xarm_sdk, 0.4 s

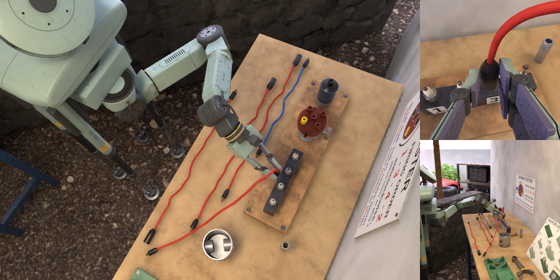R 773 -4 164, 81 -15 -56, -19 -98 -1, 20. Camera 860 -307 1145, -28 28 -92, 87 48 -11
arm.set_servo_cartesian([772.7, -4.4, 163.7, -179.1, -55.8, -11.4])
arm.set_gripper_position(145)

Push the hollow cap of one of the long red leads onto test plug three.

arm.set_servo_cartesian([793.4, -9.0, 158.1, -179.4, -56.2, -10.8])
arm.set_gripper_position(75)
